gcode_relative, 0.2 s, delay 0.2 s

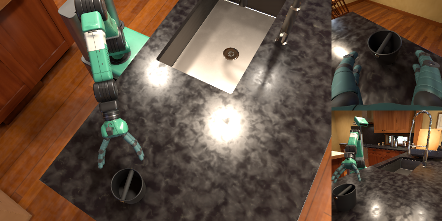R 490 -485 1031, 55 -62 -57, -75 -66 0, 126, tips 18 -74 147, 18 74 147, -18 74 147, -18 -74 147. Camera 848 -600 1991, -30 34 -89, 85 52 -9

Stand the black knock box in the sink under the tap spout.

G91 G1 X17.0 Y-17.8 Z-18.3 A-0.4 B-0.3 C0.5 S126.1
